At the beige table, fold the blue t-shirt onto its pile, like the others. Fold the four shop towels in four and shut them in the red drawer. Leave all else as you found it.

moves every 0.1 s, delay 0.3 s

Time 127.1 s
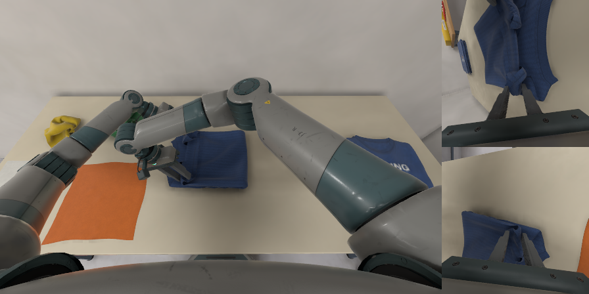C555 R468664325540591500409540500034e522575330 L469664381574567500433574500034e388612302 E500555

R479503499500500513500 L477501499500499519500
R475502499500500515500 L474500499501500522500
R472502499500500517500 L472499499501500523500
R474499499500500517503 L473497499500500524503
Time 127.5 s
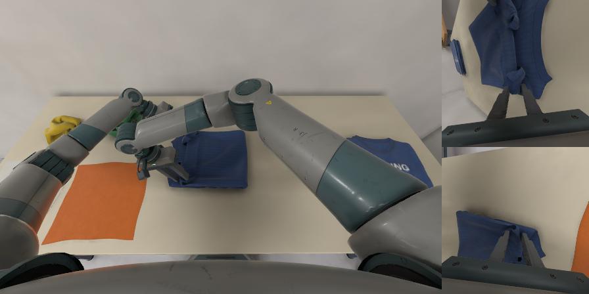C555 R465665325535594500406535500034e523576330 L466664381568573500427568500034e387609303 E500555

R481495499501500517500 L479494499500500524500
R488485499501500516506e526495510 L487483499500500525505
R494469499500500515500e530487513 L494468499500500525500
R499459499500500513504e529479514 L499459499500500523504
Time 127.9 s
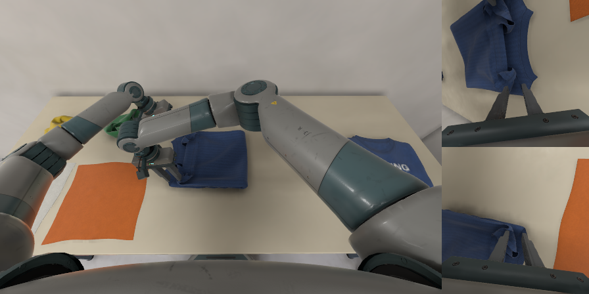C555 R458665325522598500402522500034e526577331 L458664381553585501415553500036e384603305 E500555

R503461499e523481511 L502462499500500520500
R508469499500500505503 L507471499500500516504
R515478499 L515479500500500513500
R524484499500500500504 L524485500500500511503
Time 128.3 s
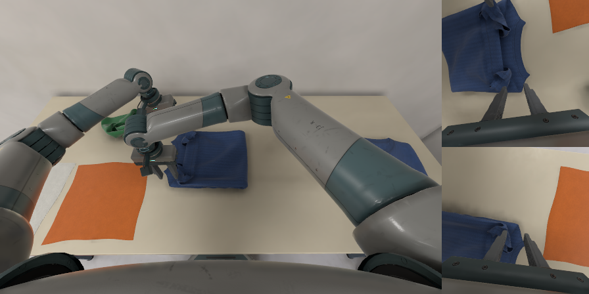C555 R454659325504600500400504500046e534574335 L454658381526596501404526500046e386596312 E500555

R535487499 L535488500500500510500e536490525
R545489499500500500503 L544490500500500509504e542491526
R553491499 L553492500500500507500
R557493499 L557493500500500506500
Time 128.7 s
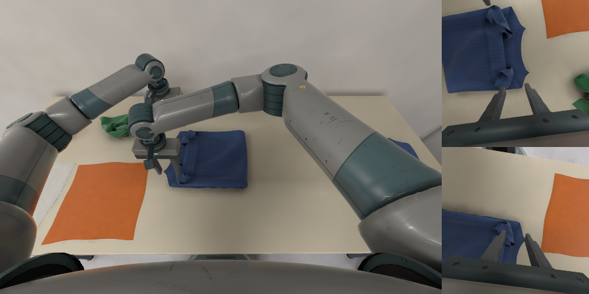C555 R457651325499600500400499500053e541570337 L457650381511599500401511500053e392590319 E500555

R557495498 L558495500
R552496498499500499503 L552495500500500503503
R543498498e541494501 L542497500
R530498499e529496500 L530498500
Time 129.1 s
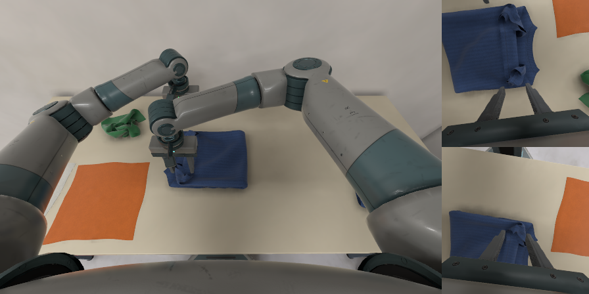C555 R471648325499600501400499500056e554568340 L471648382503600500400503500057e405588326 E500555

R518499499e517496500
L508499499
hold
hold
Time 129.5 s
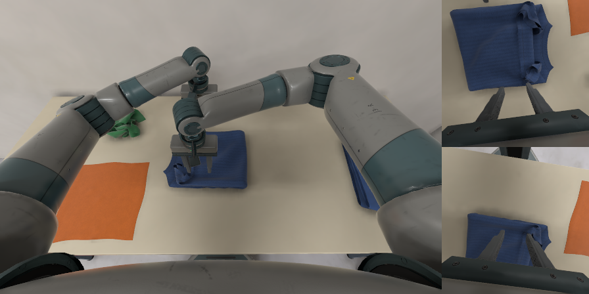C555 R485647325499600500400499500059e567567340 L485647382500600500400500500060e417588331 E500555

hold
R500505502500500500488 L500505496500500500488
R498513505500500500460 L500513493500500500460
R496525510 L498525489
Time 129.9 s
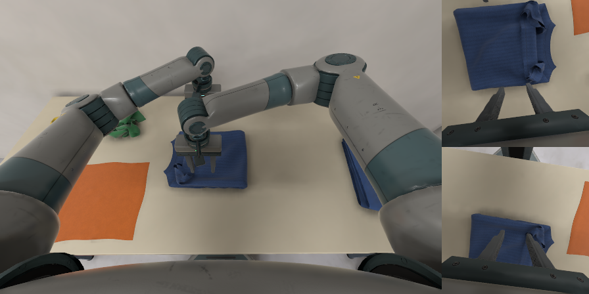C555 R487647325500600500400500500059e570566340 L487647382500600500400500499060e419588331 E500555

R494535512501500500488 L498536487500500500478
R494542511 L497543488
R494544508 L497545490
R495539505 L498540493e500518491
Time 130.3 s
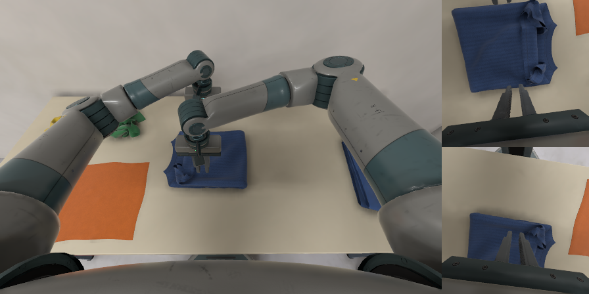C555 R487650326500600500400500500019e569568340 L487650381500600500400500499020e418590330 E500555

R496531503 L498532495e500513493
R495520501 L496520497
R492511500500500500504 L492510498501500500503
R486505499500500500504 L486504499501500500503
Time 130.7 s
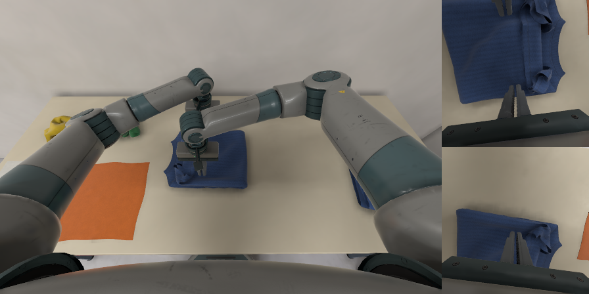C555 R485663330500600500400500500006e567576338 L486663378500600500400500500007e418597327 E500555

R480502499500500500495 L480501499500500500497
R473500499500500500495 L473500499500500500500
R468500499500500500507e469502498 L468500499500500500506
R465499498e465500498 L464500500
